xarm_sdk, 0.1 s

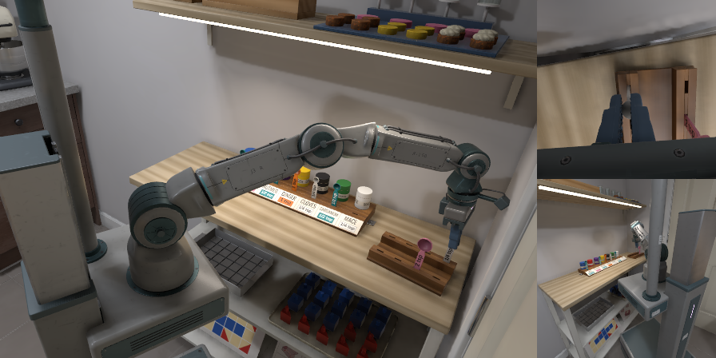R 711 -320 936, 4 -14 -99, -95 -32 0, 8. Base. Camera -134 -684 1544, 50 71 -50, 84 -55 6
arm.set_servo_cartesian([711.0, -320.0, 935.7, 179.8, -8.3, -71.5])
arm.set_gripper_position(64)
base.move(0.0, 0.0, 0.0)

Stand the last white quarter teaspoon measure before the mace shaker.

arm.set_servo_cartesian([711.1, -320.0, 940.5, 179.8, -8.3, -71.5])
arm.set_gripper_position(1)
base.move(0.1, 0.0, 0.0)
